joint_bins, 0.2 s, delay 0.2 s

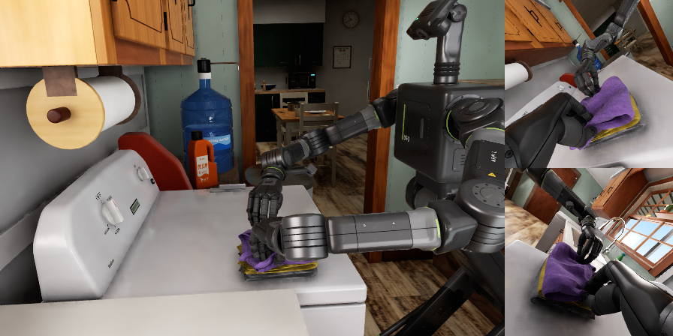R joints 67 7 -75 73 83 -32 -21, 514 194 958, 13 42 -90, 26 86 44, 0, tips 16 42 123, 20 55 126, 5 52 125, -13 47 122, -28 49 109. L joints 55 55 -50 62 131 -78 -85, 515 329 958, 10 -43 -90, -21 87 -44, 0, tips 16 -39 124, 21 -55 127, 3 -52 126, -13 -47 122, -28 -49 109. Torso joints 329. Base. Camera 593 1048 1353, -4 -96 -26, -100 5 -2

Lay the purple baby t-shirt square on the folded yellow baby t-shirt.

130 129 124 128 131 131 128 0 128 128 128 128 128 128 128 128 128 128 128 128 128 128 128 128 127 128 126 128 128 127 0 128 128 128 128 128 128 128 128 128 128 128 128 128 128 128 128 128 128 128
